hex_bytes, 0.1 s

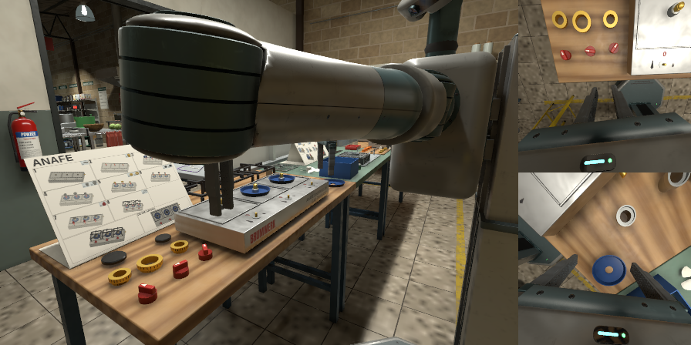R 301 291 1272, 0 100 0, -13 0 99, 128. L -85 204 563, 1 100 0, 48 0 88, 33. Base. Camera 375, -1 23 97, 100 3 0

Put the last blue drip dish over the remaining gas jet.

79F81C894800800800000800800800800800800BDF800800800
